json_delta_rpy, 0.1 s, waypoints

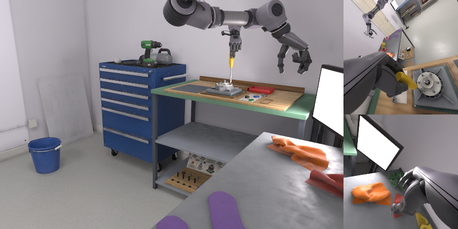R 381 -400 1121, 0 0 -100, 98 -18 0, 53, tips 15 13 124, 24 81 125, 5 81 126, -11 40 66, -27 38 59. L 470 427 1107, 3 -3 -100, 32 95 -2, 19, tips 16 -28 124, 22 -63 126, 5 -59 125, -12 -43 56, -28 -40 51. Base. Camera -215 -1330 1243, 15 95 -29, 99 -15 1

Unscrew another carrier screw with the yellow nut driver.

{"right": {"position": {"x": -1.5, "y": -0.1, "z": -0.3}, "rotation": {"roll": 0.3, "pitch": 0.1, "yaw": 0.1}, "thumb": {"thumb_x": 0.7, "thumb_y": -0.7, "thumb_z": -0.1}, "index": {"index_x": 0.3, "index_y": 0.5, "index_z": 0.0}, "middle": {"middle_x": 0.0, "middle_y": -0.2, "middle_z": 0.0}, "ring": {"ring_x": -0.1, "ring_y": 0.0, "ring_z": 0.1}, "little": {"little_x": 0.2, "little_y": 0.2, "little_z": -0.8}}, "left": {"position": {"x": -1.2, "y": 0.1, "z": -0.2}, "rotation": {"roll": 0.4, "pitch": 0.9, "yaw": -1.5}, "grip": 0.04, "thumb": {"thumb_x": 4.7, "thumb_y": -37.0, "thumb_z": -16.0}, "index": {"index_x": -2.0, "index_y": 25.8, "index_z": -11.1}, "middle": {"middle_x": 0.0, "middle_y": 13.9, "middle_z": -7.2}, "ring": {"ring_x": 0.2, "ring_y": 0.4, "ring_z": 0.3}, "little": {"little_x": 0.3, "little_y": 0.3, "little_z": 0.2}}, "base": {"forward": -0.4, "left": -0.3, "turn_left": 0.0}}
